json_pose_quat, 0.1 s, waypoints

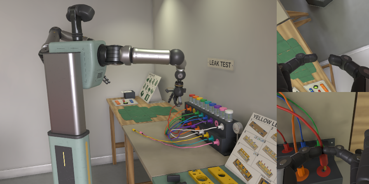R 502 -498 159, 10 14 -99, 80 58 16, 1, tips 0 -11 129, 23 86 142, 0 8 131, -23 77 145. L 433 120 318, 0 0 -100, -10 100 0, 20, tips 0 20 129, 23 -103 129, 0 -18 131, -23 -102 129. Base. Camera -1258 -883 628, 91 35 -20, 35 -94 -4
{"right": {"position": [0.502, -0.498, 0.159], "rotation": [0.012, 0.448, 0.890, 0.085], "gripper": 0.001, "thumb": [0.000, -0.011, 0.129], "index": [0.023, 0.086, 0.142], "middle": [0.000, 0.008, 0.131], "ring": [-0.023, 0.077, 0.145]}, "left": {"position": [0.433, 0.120, 0.318], "rotation": [0.000, -0.048, 0.999, 0.000], "gripper": 0.020, "thumb": [0.000, 0.020, 0.129], "index": [0.023, -0.103, 0.129], "middle": [0.000, -0.018, 0.131], "ring": [-0.023, -0.102, 0.129]}, "base": [0.000, 0.000, 0.000]}

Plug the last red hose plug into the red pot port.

{"right": {"position": [0.509, -0.506, 0.144], "rotation": [0.014, 0.436, 0.896, 0.084], "gripper": 0.000, "thumb": [0.000, -0.001, 0.123], "index": [0.023, 0.087, 0.141], "middle": [0.000, -0.008, 0.121], "ring": [-0.023, 0.077, 0.146]}, "left": {"gripper": 0.021, "thumb": [0.000, 0.019, 0.129], "index": [0.023, -0.102, 0.130]}}
